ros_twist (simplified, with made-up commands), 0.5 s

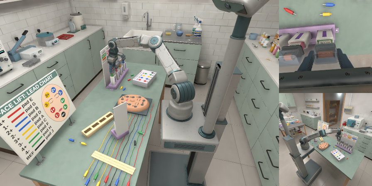R 590 -428 180, 17 -3 -99, 16 99 0, 56. Base. Camera 217 810 831, 9 -81 -58, -99 -11 -1

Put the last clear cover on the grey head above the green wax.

twist: {linear: {x: 0.000, y: -0.001, z: -0.001}, angular: {x: 0.00, y: 0.00, z: 0.00}}
gripper: {position: 0.071}
cmd_vel: {linear: {x: 0.000, y: 0.000}, angular: {z: 0.000}}
